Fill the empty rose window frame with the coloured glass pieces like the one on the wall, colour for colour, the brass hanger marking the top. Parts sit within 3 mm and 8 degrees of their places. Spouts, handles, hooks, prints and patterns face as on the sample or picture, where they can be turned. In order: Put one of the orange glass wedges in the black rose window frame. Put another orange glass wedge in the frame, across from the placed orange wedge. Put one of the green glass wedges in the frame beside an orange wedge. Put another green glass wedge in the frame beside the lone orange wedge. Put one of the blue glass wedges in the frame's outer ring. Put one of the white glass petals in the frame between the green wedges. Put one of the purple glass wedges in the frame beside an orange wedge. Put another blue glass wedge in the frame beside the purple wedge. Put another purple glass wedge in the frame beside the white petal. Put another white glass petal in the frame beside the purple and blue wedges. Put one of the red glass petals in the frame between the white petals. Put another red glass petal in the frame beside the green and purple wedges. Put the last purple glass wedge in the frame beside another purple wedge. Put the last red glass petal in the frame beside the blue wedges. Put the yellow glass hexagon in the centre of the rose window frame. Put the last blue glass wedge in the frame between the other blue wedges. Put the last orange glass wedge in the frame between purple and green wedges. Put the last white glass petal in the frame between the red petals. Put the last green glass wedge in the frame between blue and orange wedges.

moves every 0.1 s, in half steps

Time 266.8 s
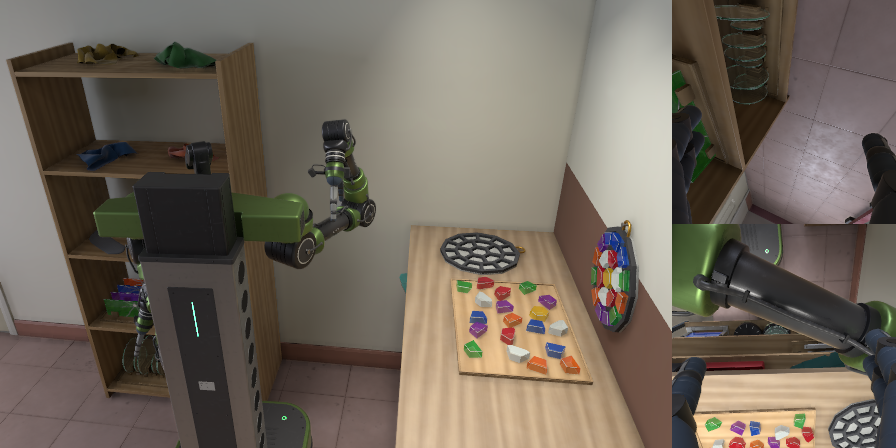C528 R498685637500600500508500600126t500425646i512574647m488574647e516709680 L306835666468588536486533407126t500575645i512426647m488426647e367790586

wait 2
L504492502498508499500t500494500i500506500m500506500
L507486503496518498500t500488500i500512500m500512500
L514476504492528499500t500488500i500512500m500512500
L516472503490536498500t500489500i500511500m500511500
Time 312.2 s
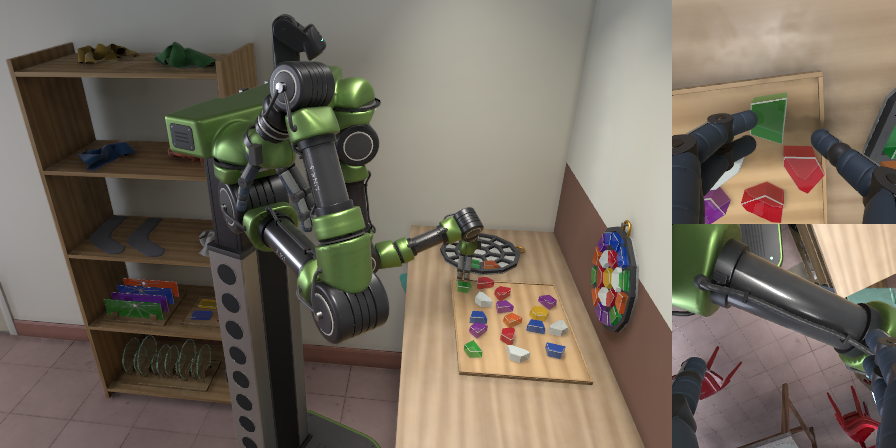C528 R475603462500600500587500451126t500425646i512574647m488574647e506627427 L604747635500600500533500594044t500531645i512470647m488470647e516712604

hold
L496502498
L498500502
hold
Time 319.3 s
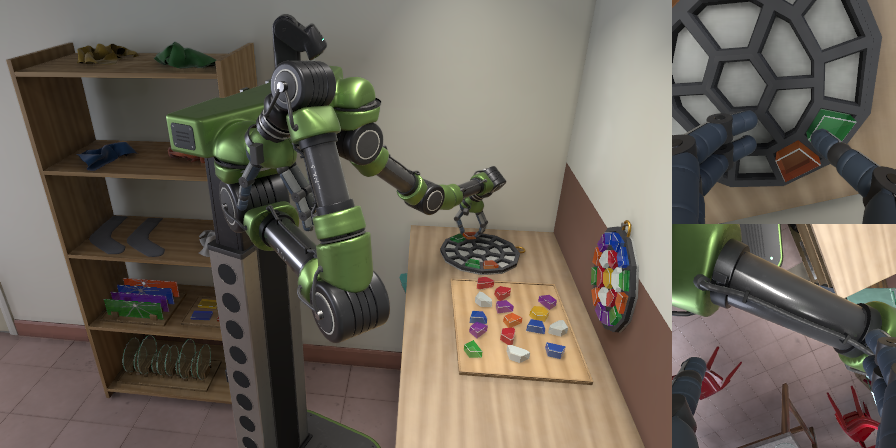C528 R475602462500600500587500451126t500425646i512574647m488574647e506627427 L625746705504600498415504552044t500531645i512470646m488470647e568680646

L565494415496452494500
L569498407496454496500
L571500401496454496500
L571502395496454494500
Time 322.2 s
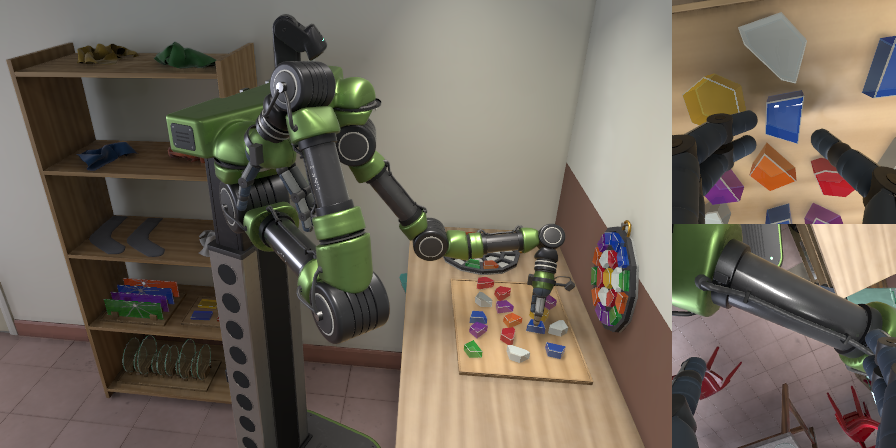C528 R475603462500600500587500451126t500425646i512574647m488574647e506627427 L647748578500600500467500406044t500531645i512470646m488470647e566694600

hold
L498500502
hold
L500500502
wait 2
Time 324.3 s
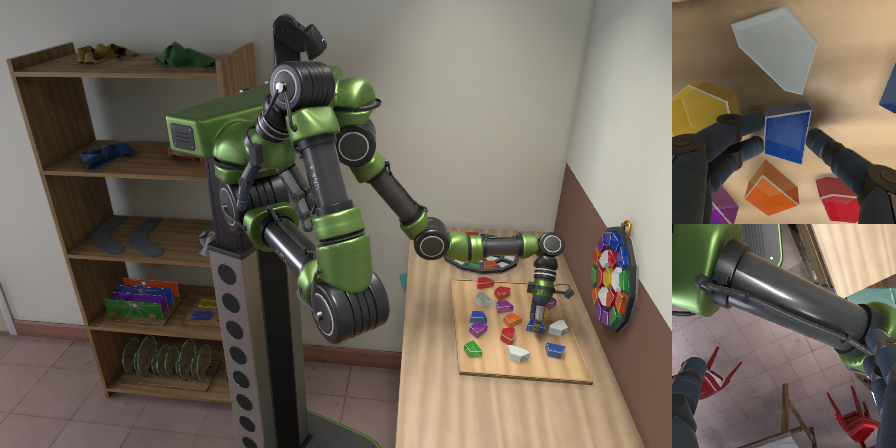C528 R475603462500600500587500451126t500425646i512574647m488574647e506627427 L648755579500600500468500405031t500525645i512477646m488477647e567694601

L498482502m500507498
L498466502
L498452500i500508498
L498446510500494500500
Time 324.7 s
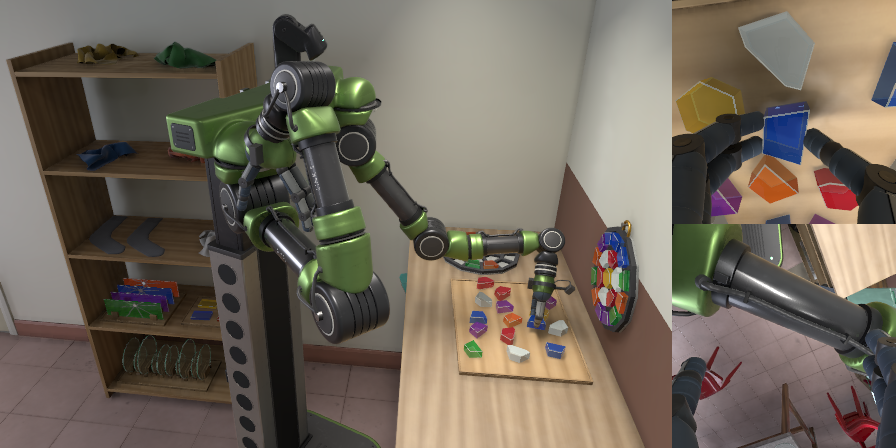C528 R475602462500600500587500451126t500425646i512574647m488574647e506627427 L647751579500600500468500405030t500524645i512477646m488477647e567694601

L500450526500484500500
L503460550500474500500
L505470568500466500500
L505478586500460500500
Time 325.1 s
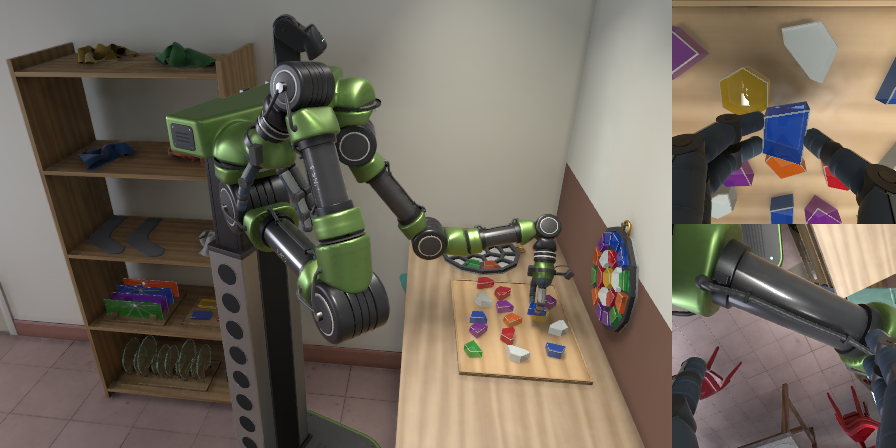C528 R475603462500600500587500451126t500425646i512574647m488574647e506627427 L648743586500600500481500402030t500524645i512477646m488477647e565695604

L505484600500456500500
L507490614500454500500
L510492622500452500500
L510496628500452500500
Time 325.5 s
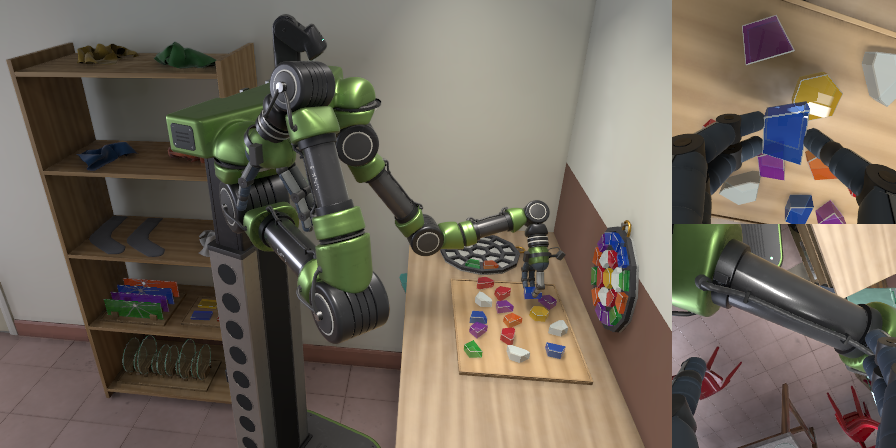C528 R475602462500600500587500451126t500425646i512574647m488574647e506627427 L650741605499600500509500400030t500524645i512477646m488477647e563696611

L510496632500452500500
L508498634502454500500
L508500634502454498500
L508502634502454498500
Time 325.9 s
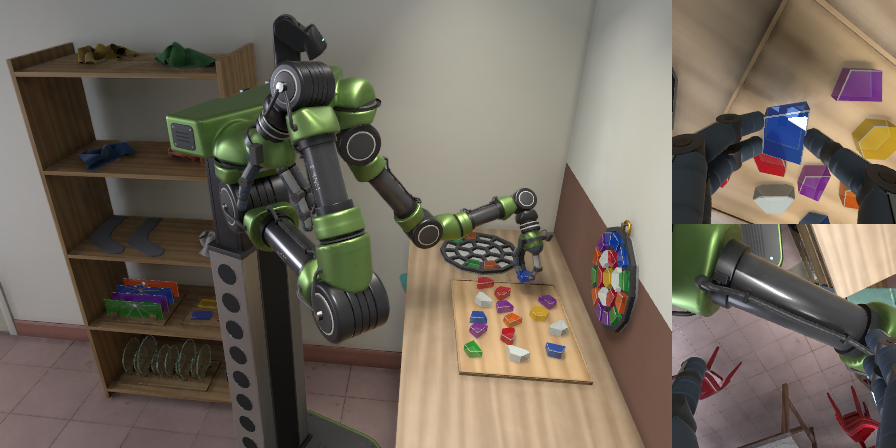C528 R475602462500600500587500451126t500425646i512574647m488574647e506627427 L652741629499600500538500407030t500524645i512477646m488477647e563695620

L508502636500454500500
L510502634500454500500
L508506632502454500500
L508508626502454498500
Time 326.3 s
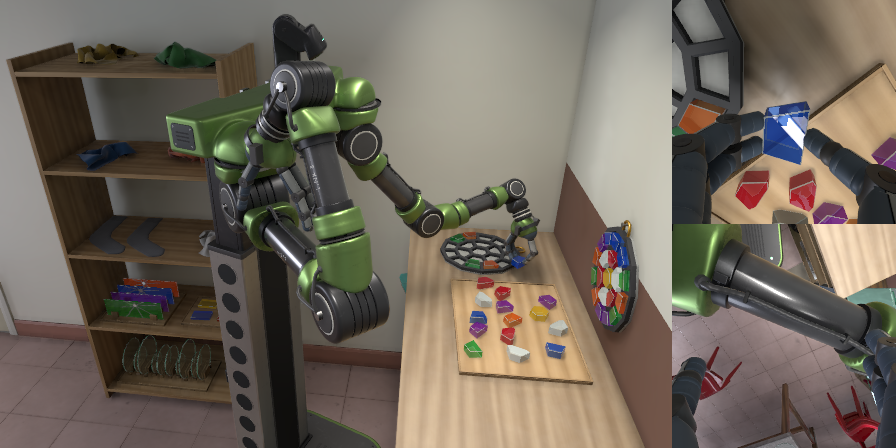C528 R475602462500600500587500451126t500425646i512574647m488574647e506627427 L654742653499600499563500422030t500524645i512477646m488477647e565690630

L508508620502452498500
L507510610502454500500
L505512598502454500500
L505514584502458500500
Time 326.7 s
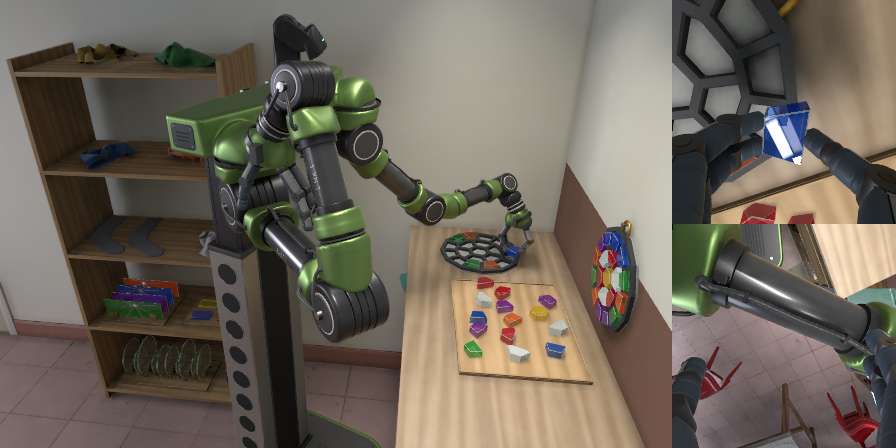C528 R475602462500600500587500451126t500425646i512574647m488574647e506627427 L656745673499600499582500443030t500524645i512477646m488477647e568684639

L503516568502464498500
L501514546502476498500
L498506524500486498500
hold
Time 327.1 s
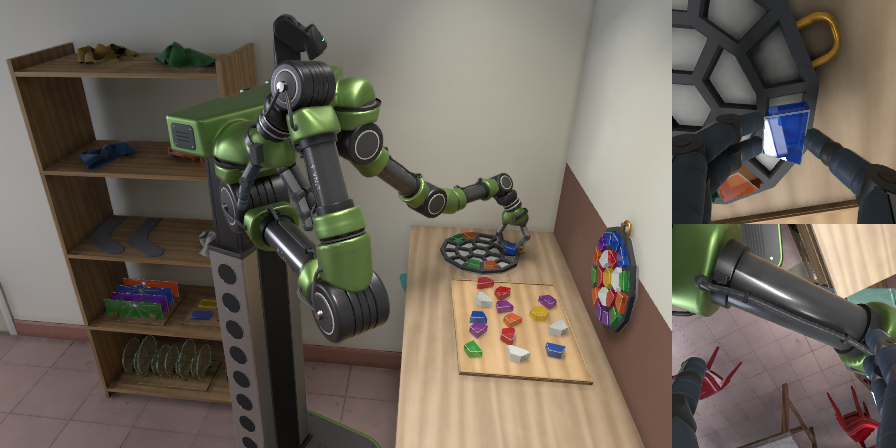C528 R475602462500600500587500451126t500425646i512574647m488574647e506627427 L656748683500600500591500459030t500524645i512477646m488477647e569681643

hold
L498496498502500500500
hold
hold
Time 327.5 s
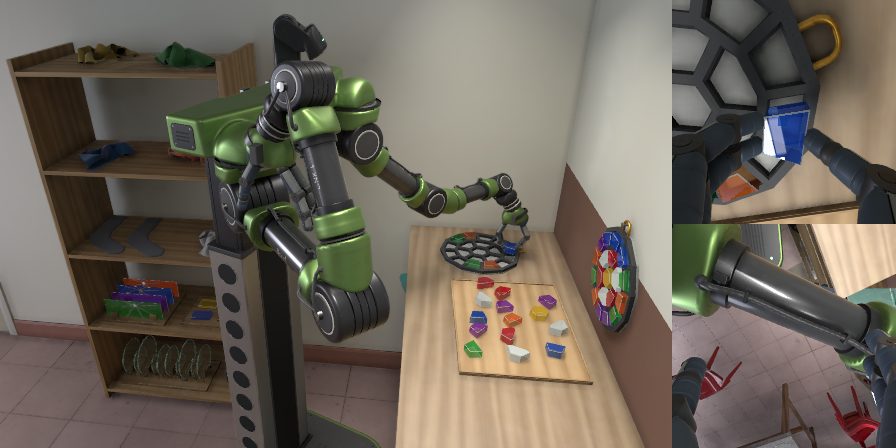C528 R475602462500600500587500451126t500425646i512574647m488574647e506627427 L656748683500600500591500459030t500524645i512477646m488477647e569681643

hold
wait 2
L496496496
hold
hold
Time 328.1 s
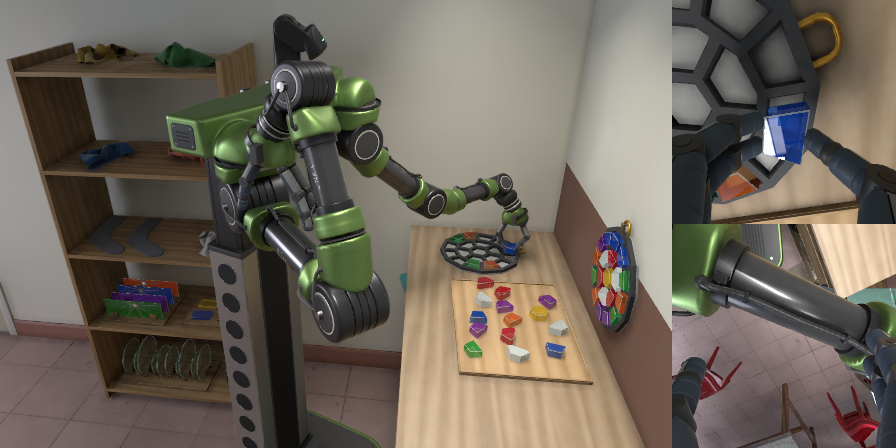C528 R475602462500600500587500451126t500425646i512574647m488574647e506627427 L656748683500600500591500459030t500524645i512477646m488477647e569682642

hold
L498512500
L498528500
L496536500
L496532500500500500500t500494499i500506499m500506499
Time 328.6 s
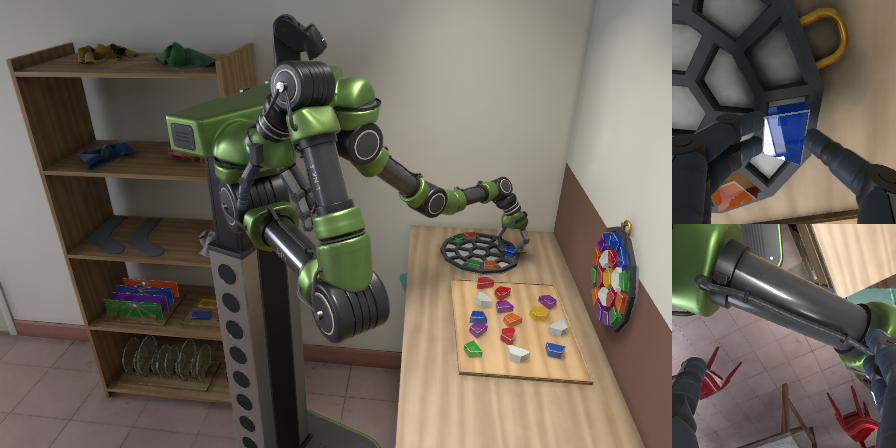C528 R475602462500600500587500451126t500425646i512574647m488574647e506627427 L656752683500600500591500459030t500524645i512477646m488477647e569681643

L498522500t500498500i500502500m500502500
L498512500t500501500i500499500m500499500
L498506498t500502500i500498500m500498500
Lt500503500i500496500m500496500
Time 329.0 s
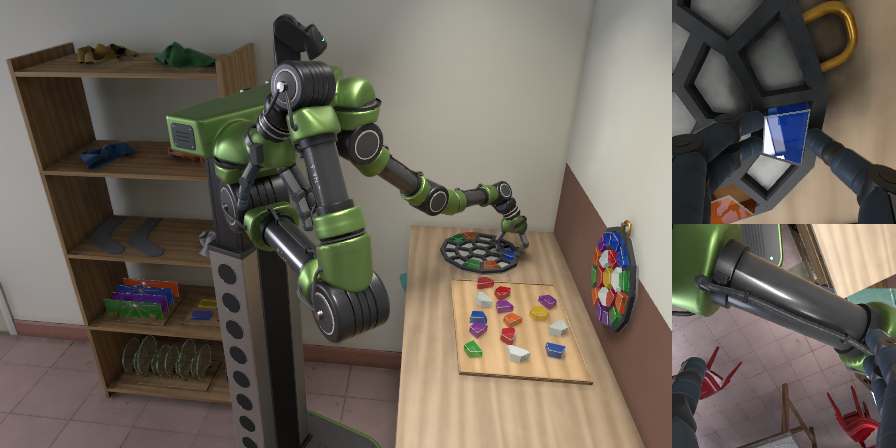C528 R475602462500600500587500451126t500425646i512574647m488574647e506627427 L656756683499600500591501459033t500526645i512476647m488476647e570680643

Lt500503500
Li500497500m500496500
hold
L496494500t500501500
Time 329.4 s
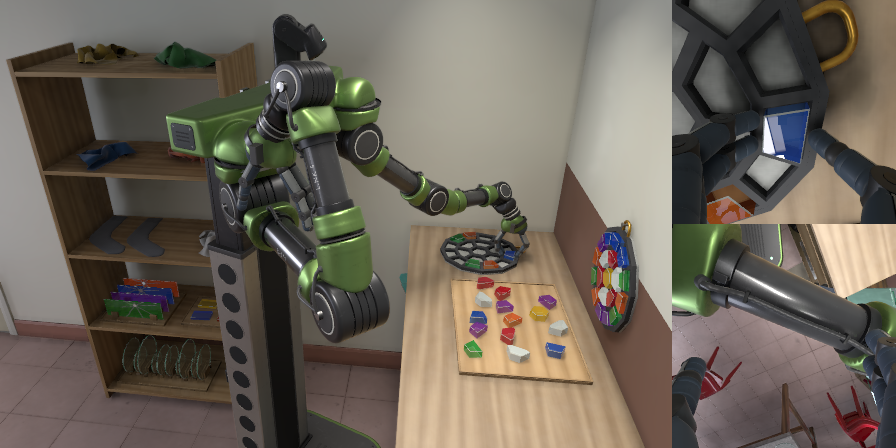C528 R475602462500600500587500451126t500425646i512574647m488574647e506627427 L656756683499600500591501459040t500529645i512472647m488471647e570679643

L498474500i500499500
L498454496t500504500i500496500m500497500
L500448472500502500500
L501458444500506500500
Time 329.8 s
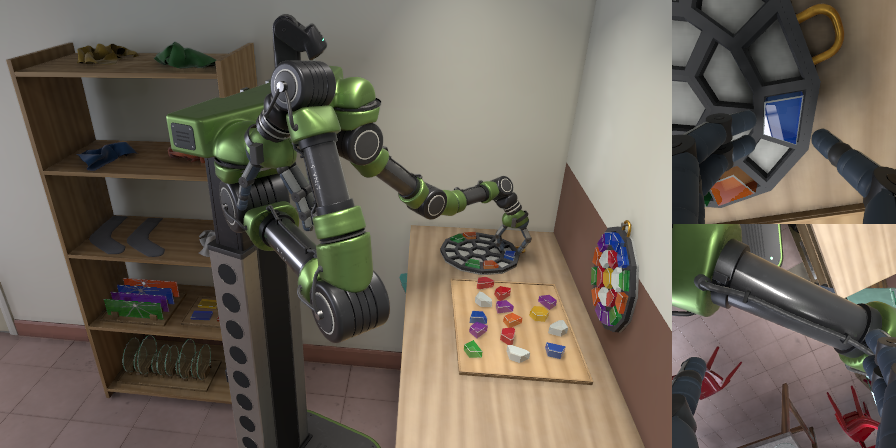C528 R475602462500600500587500451126t500425646i512574647m488574647e506627427 L656749680500600500591500459046t500532645i512469647m488469647e569682642

L503472412500510500500
L505478390500512498500
L506484374502516498500
L506488368502518498500
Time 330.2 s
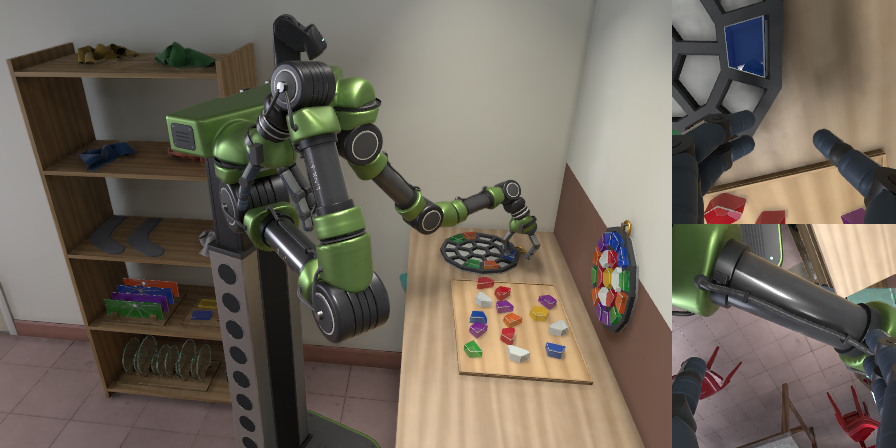C528 R475602462500600500587500451126t500425646i512574647m488574647e506627427 L658745661501600501587500451047t500533645i512468647m488468647e565690632

L506492366502520498500
L506494364500522498500
L506496364500522498500
L506496366500524498500
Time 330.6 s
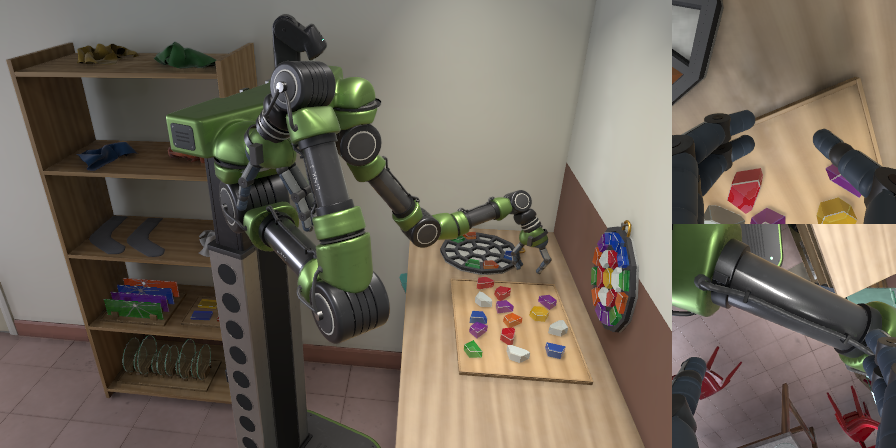C528 R475602462500600500587500451126t500425646i512574647m488574647e506627427 L659745636502600502580500440047t500533645i512468647m488468647e562695621

L506498366502524498500
L506500366502524498500
L506502366502522498500
L506504366500522498500
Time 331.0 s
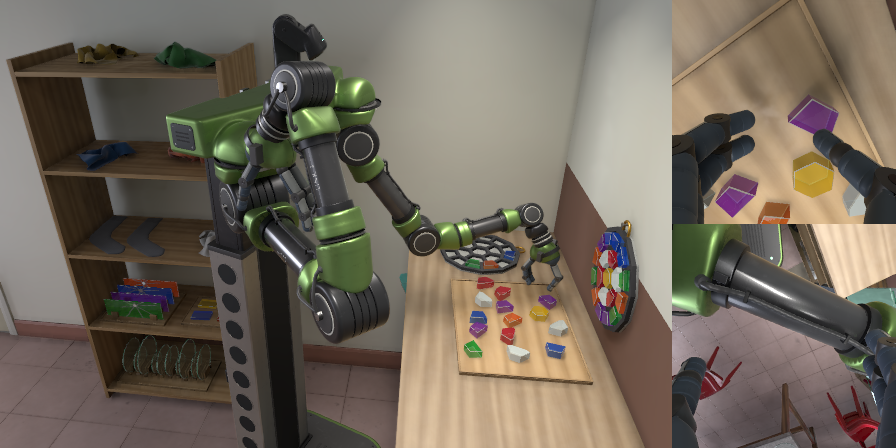C528 R475602462500600500587500451126t500425646i512574647m488574647e506627427 L661745612503600503571500429047t500533645i512468647m488468647e561697612

L508504366500520498500
L508504366500520498500
L508506370502518498500
L506508378502516498500
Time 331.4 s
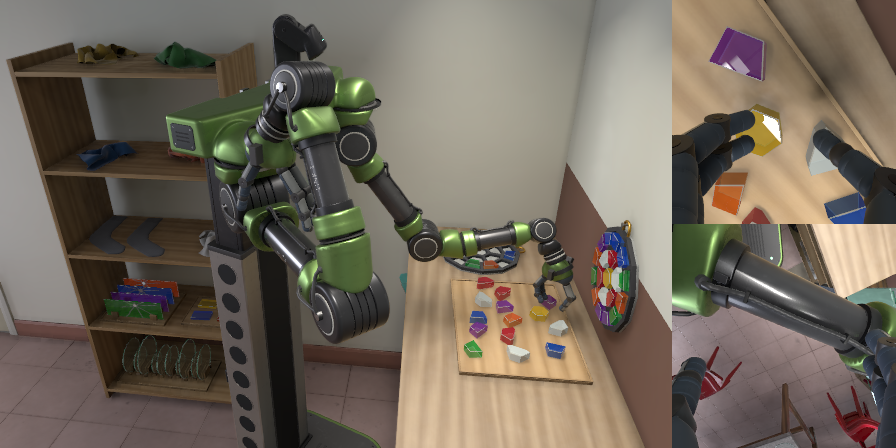C528 R475603462500600500587500451126t500425646i512574647m488574647e506627427 L663746588505600504561500421047t500533645i512468647m488468647e562697603

L505510400500512498500
L501512422500510498500
L501508454
hold
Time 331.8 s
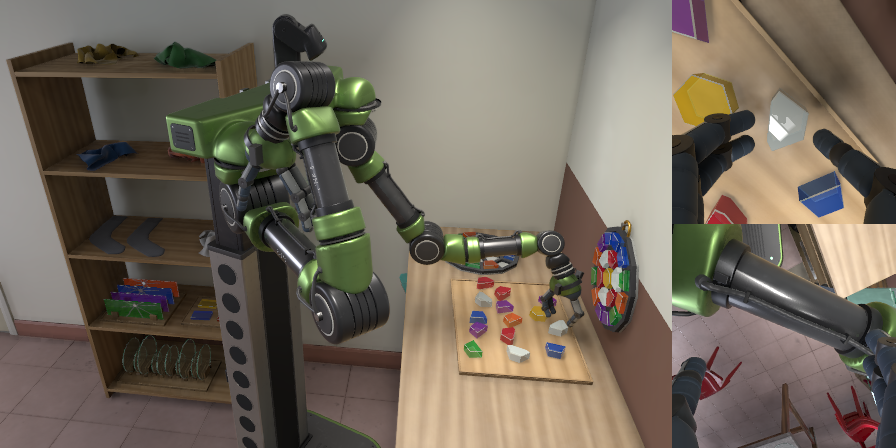C528 R475603462500600500587500451126t500425646i512574647m488574647e506627427 L663748575506600504557500418047t500533645i512468647m488468647e564696598

hold
L498498502
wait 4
L500500504
hold
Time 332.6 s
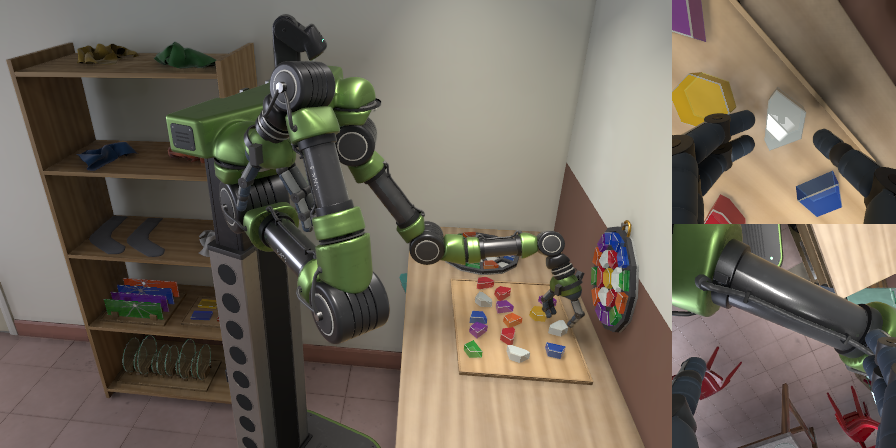C528 R475603462500600500587500451126t500425646i512574647m488574647e506627427 L663748575506600504557500418047t500533645i512468647m488468647e564696598

hold
L498498502
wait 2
L498514500500504500500
L498530500500508500500
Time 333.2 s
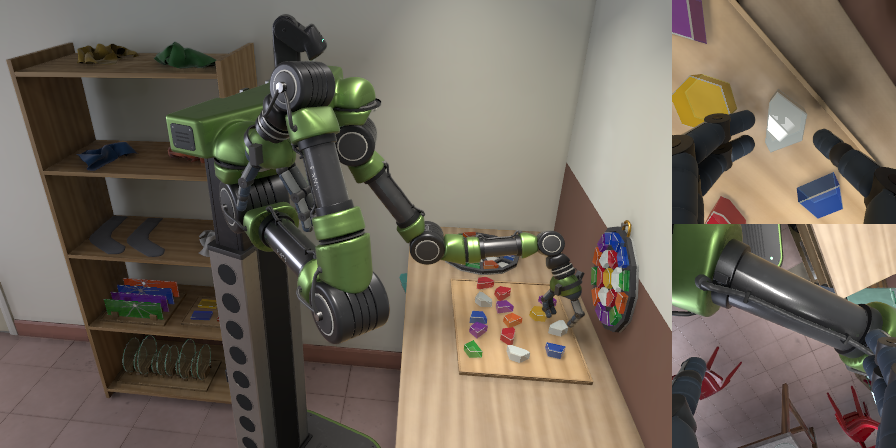C528 R475603462500600500587500451126t500425646i512574647m488574647e506627427 L663749576506600504557500418047t500533645i512468647m488468647e564696598

L500536500
L500528502500504500500t500496500i500504500m500505500
L500518502t500495500i500505500m500506500
L498510502t500495500i500505500
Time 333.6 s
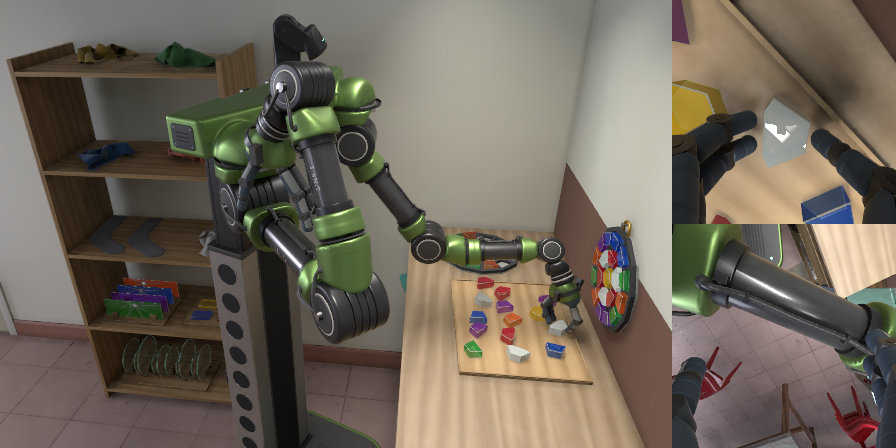C528 R475603462500600500587500451126t500425646i512574647m488574647e506627427 L664755576506600504554500416042t500530645i512471647m488472647e565695598

L498504500t500495500i500505500m500506500
Lt500495500i500505500m500506500
Lt500498500i500505500m500502500
Li500501499m500502499
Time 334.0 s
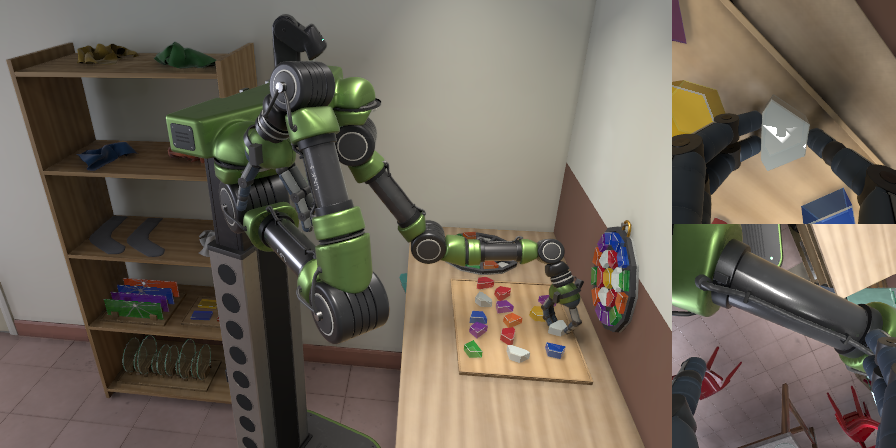C528 R475603462500600500587500451126t500425646i512574647m488574647e506627427 L664755576506600504554500416034t500527646i512475647m488475647e565695598

Lt500494498i500503499m500505498
Lt500490497i500506498m500508498
Lt500489497i500507498m500509498
L498492502t500490497i500508498
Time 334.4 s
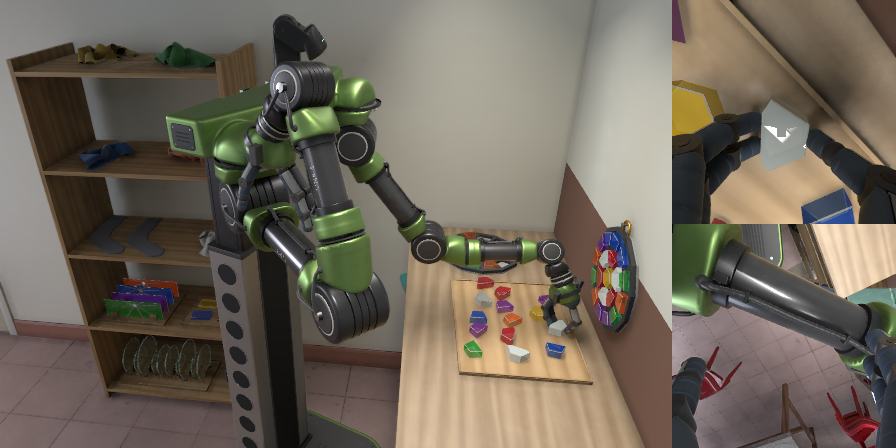C528 R475603462500600500587500451126t500425646i512574647m488574647e506627427 L664755575506600504554500416033t500526645i512475646m488476647e565695598

L498482502
L498466502
L498452500
L494448510500498500500
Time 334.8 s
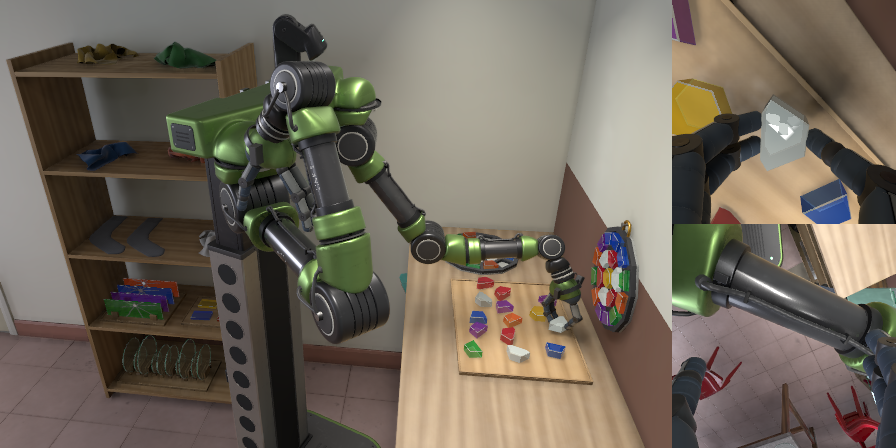C528 R475602462500600500587500451126t500425646i512574647m488574647e506627427 L664751576506600504554500416033t500525645i512475646m488476647e565695598

L488454526500494500500
L479464550498488500500
L469472574498484500500
L459478597498480502500
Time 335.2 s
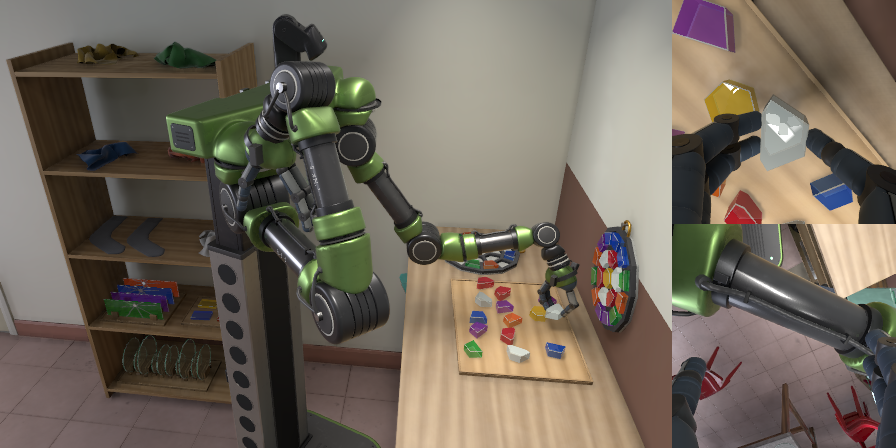C528 R475603462500600500587500451126t500425646i512574647m488574647e506627427 L661744583506600504559500419033t500525645i512475646m488476647e561698601

L453484611500474502500
L452488619500470502500
L450492623500468500500
L450494625500466500500
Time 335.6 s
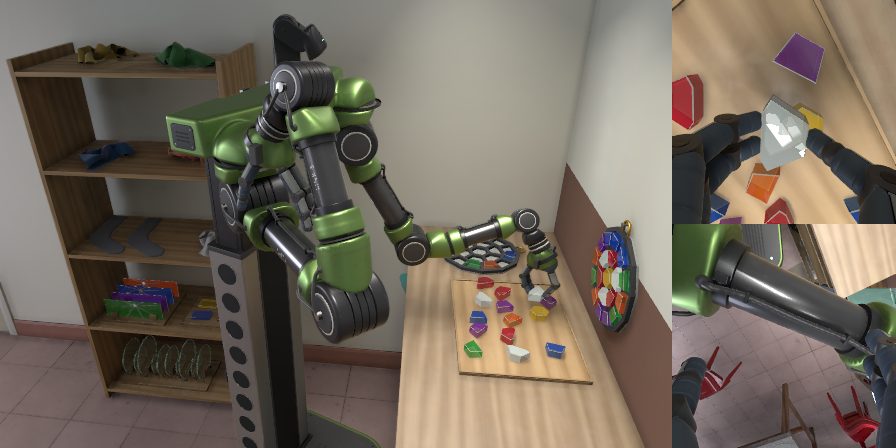C528 R475602462500600500587500451126t500425646i512574647m488574647e506627427 L652742603505600504572499430033t500525645i512475646m488476647e553702607

L448496627500464500500
L448496627500462502500
L448498625500460502500
L448498625502460502500
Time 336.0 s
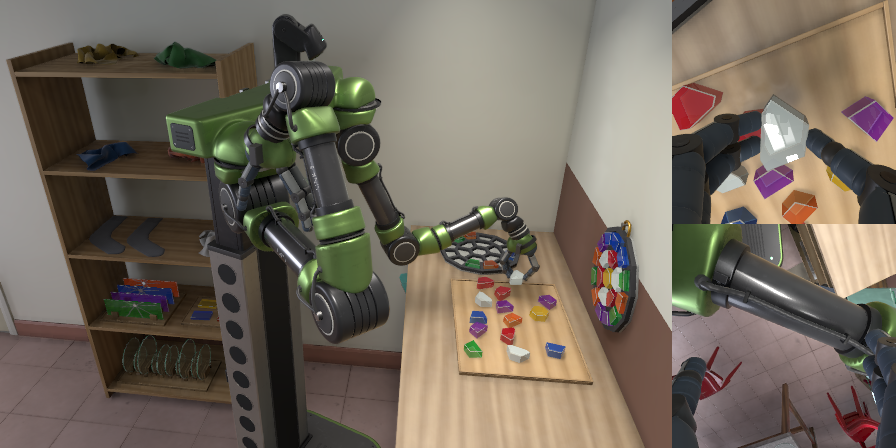C528 R475602462500600500587500451126t500425646i512574647m488574647e506627427 L643741626503600504586499449033t500525645i512475646m488476647e545705612

L448498625502460500500
L448498625502460500500
L448500625502460500500
L448502625502462502500
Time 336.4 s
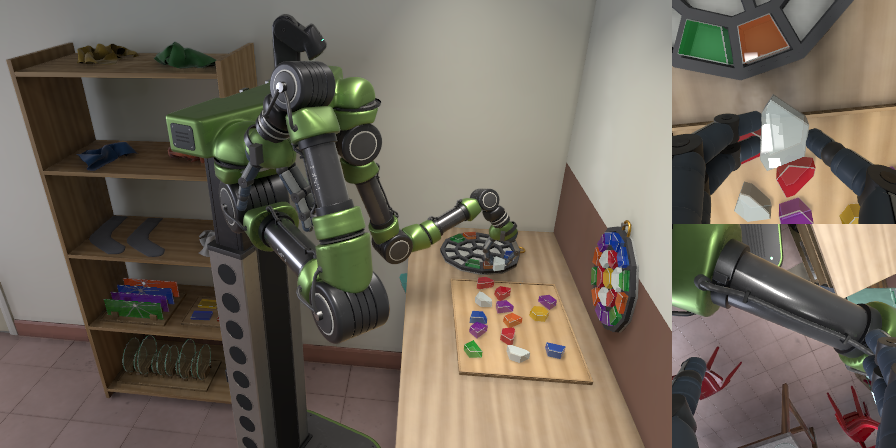C528 R475602462500600500587500451126t500425646i512574647m488574647e506627427 L634742648502600505596500472033t500525645i512475646m488476647e540707616

L450502625502464500500
L450504627502466500500
L448506627502468500500
L450510621502470500500
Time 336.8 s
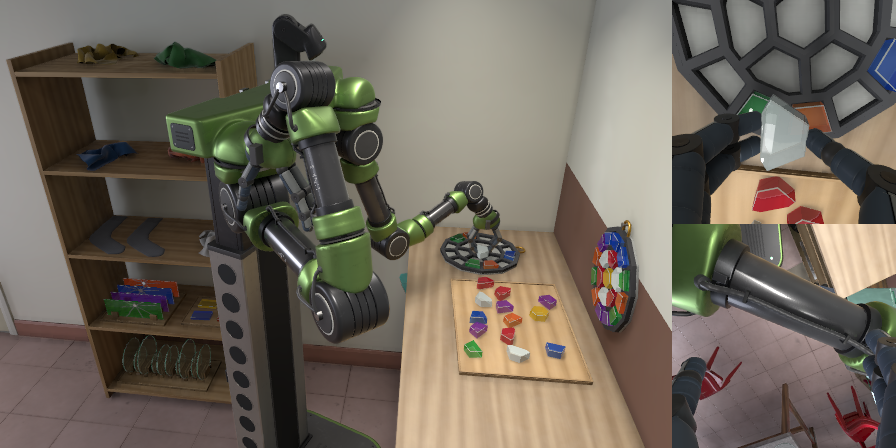C528 R475602462500600500587500451126t500425646i512574647m488574647e506627427 L625743671500600506600500493033t500525645i512475646m488476647e538706622

L451514613502474500500
L459518597502478500500
L467522578502484500500
L477520552502488500500
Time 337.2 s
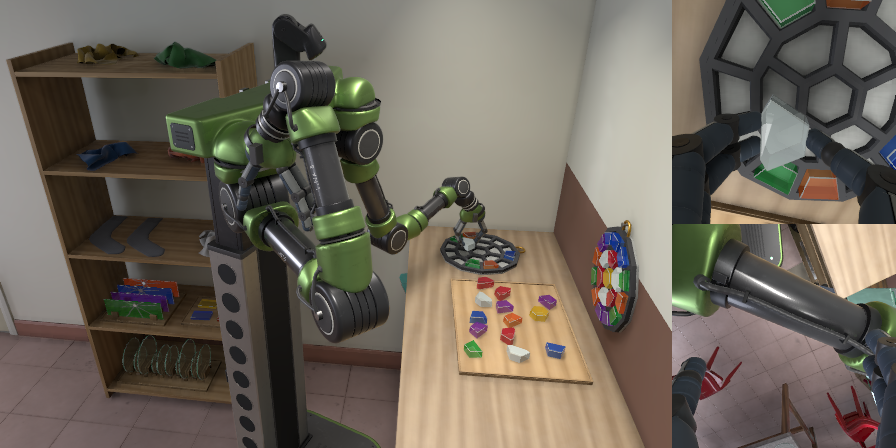C528 R475602462500600500587500451126t500425646i512574647m488574647e506627427 L618746689500600506600500508033t500525645i512475646m488476647e538705628

L486512526
L494502510
hold
hold
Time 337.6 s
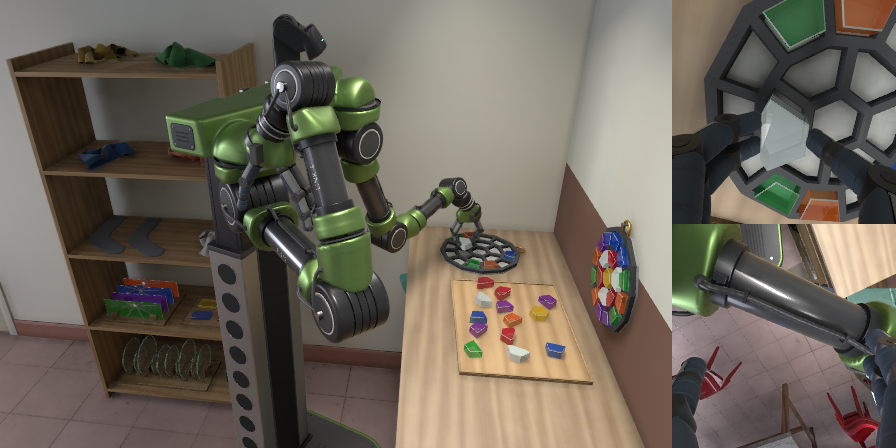C528 R475602462500600500587500451126t500425646i512574647m488574647e506627427 L617748693499600507599500511033t500525645i512475646m488476647e538705629

hold
L498512498500502500500
L498526498
L496534500
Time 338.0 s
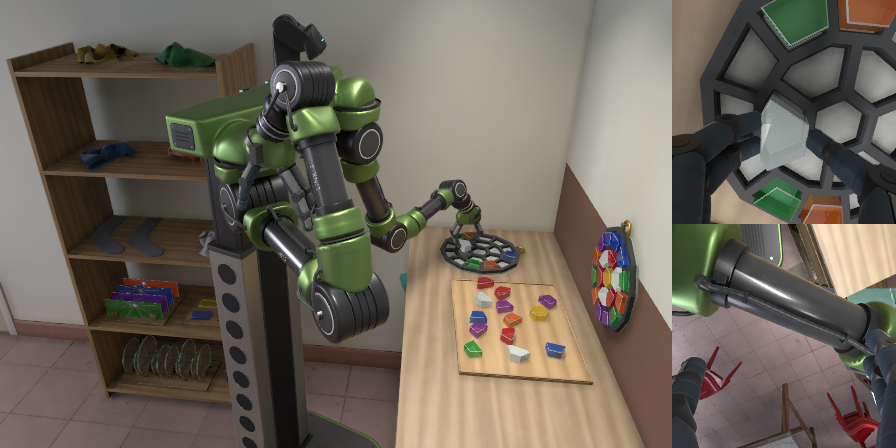C528 R475602462500600500587500451126t500425646i512574647m488574647e506627427 L617751693499600507600500510033t500525645i512475646m488476647e537705628

L498532500t500494499i500506499m500507498
L496524500t500498500i500502500m500502500
L498516500t500501500i500499500m500499500
Lt500502500i500498500m500498500
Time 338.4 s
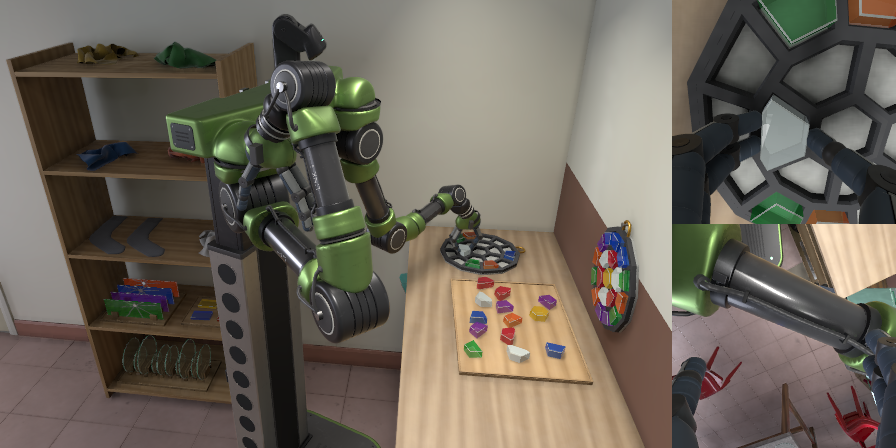C528 R475602462500600500587500451126t500425646i512574647m488574647e506627427 L617755693499600507600500510035t500527645i512474647m488475647e537705628

Lt500503500i500497500m500497500
Lt500503500i500496500m500496500
Lm500495500
Lm500497500
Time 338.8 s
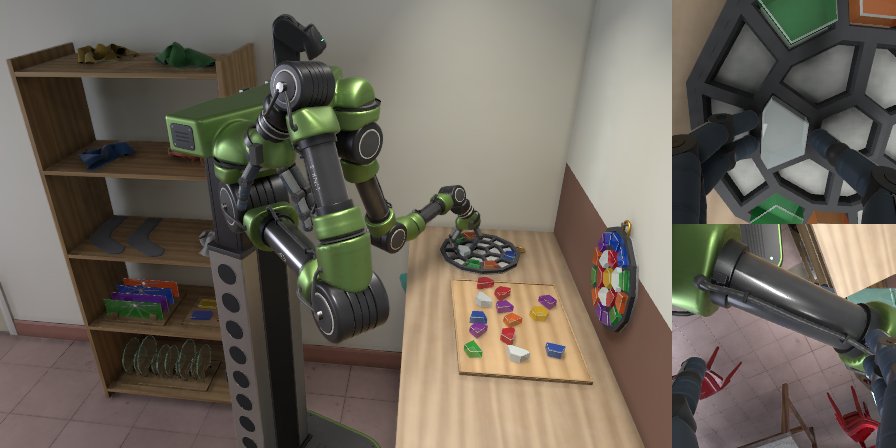C528 R475602462500600500587500451126t500425646i512574647m488574647e506627427 L617755693499600507600500510042t500530645i512471647m488470647e537705628

L498496500t500501500
L498476500t500501500
L498456496500502500500
L496450476500504500500
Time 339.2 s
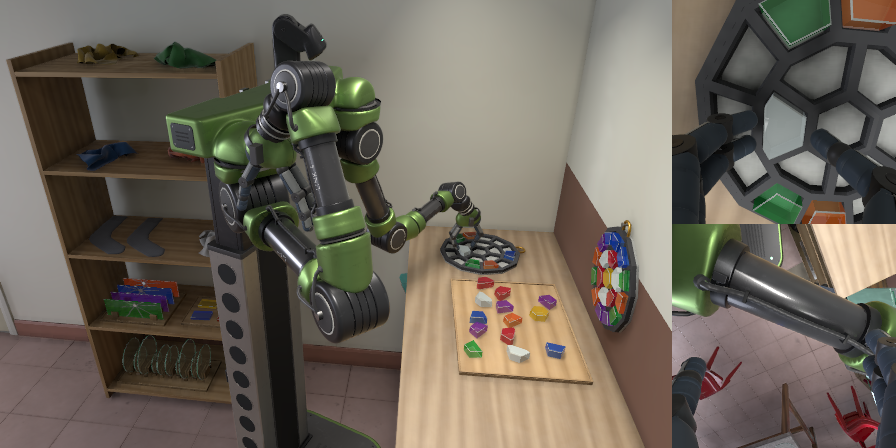C528 R475602462500600500587500451126t500425646i512574647m488574647e506627427 L617751693499600507600500509044t500531645i512470647m488470647e537705628

L491460448498508502500
L487472418498514502500
L487478398496520502500
L484484382496524502500
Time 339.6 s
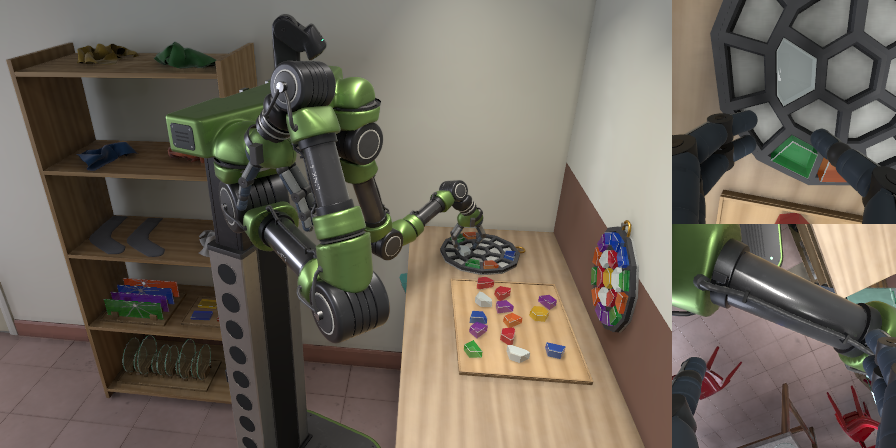C528 R475602462500600500587500451126t500425646i512574647m488574647e506627427 L615746678499600506600501500044t500531645i512470647m488470647e533707622

L482488372496526502500
L482492368494528504500
L482494366494530504500
L482496368494534504500
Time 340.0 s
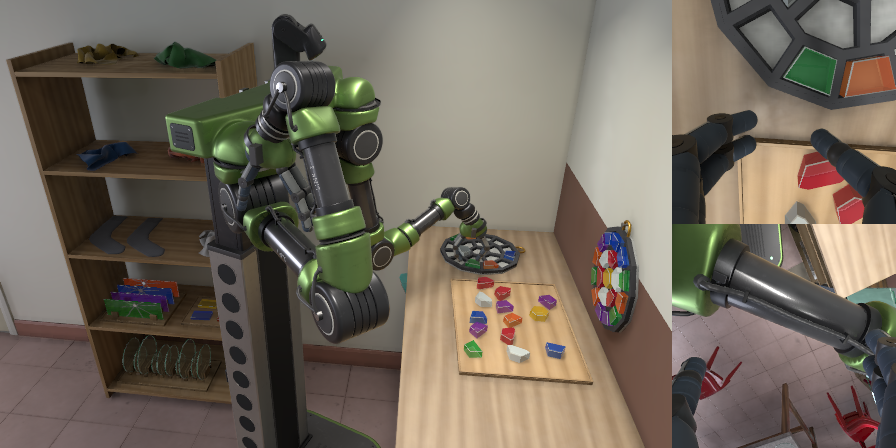C528 R475603462500600500587500451126t500425646i512574647m488574647e506627427 L612744654498600504598503482044t500531645i512470647m488470647e526710613

L482498366494534502500
L482500368492536502500
L482500368492536502500
L484502368492536502500
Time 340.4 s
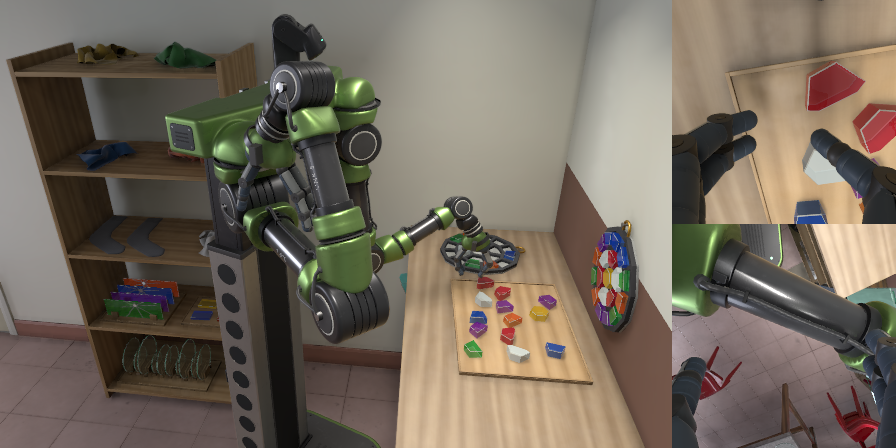C528 R475603462500600500587500451126t500425646i512574647m488574647e506627427 L609744630497600501592503461044t500531645i512470647m488470647e518712606

L484502368492536502500
L482504368492534502500
L482504368492534500500
L482506368492532500500
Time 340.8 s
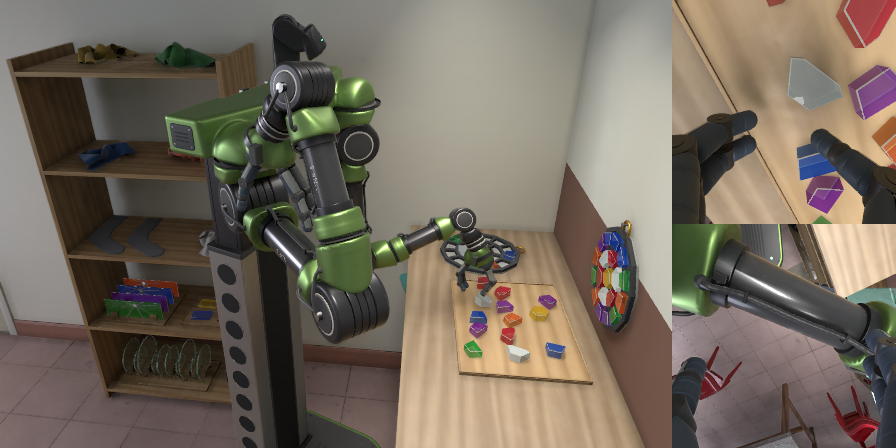C528 R475603462500600500587500451126t500425646i512574647m488574647e506627427 L606745606496600499581503442044t500531645i512470647m488470647e513712604

L484506368494530500500
L484508374494526500500
L486510384494522500500
L489512404494518500500
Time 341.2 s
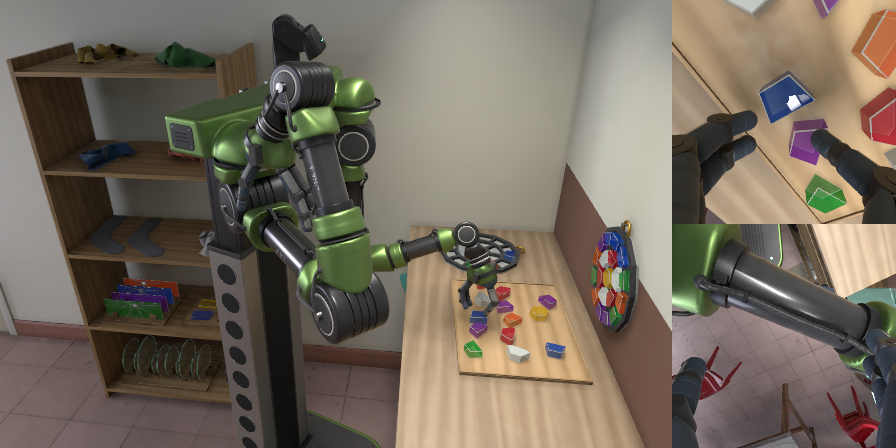C528 R475603461500600500587500451126t500425646i512574647m488574647e506627427 L603747584495600497571501430044t500531645i512470647m488470647e510712604

L491512426496514500500
L493510456
hold
L498500496498500500500
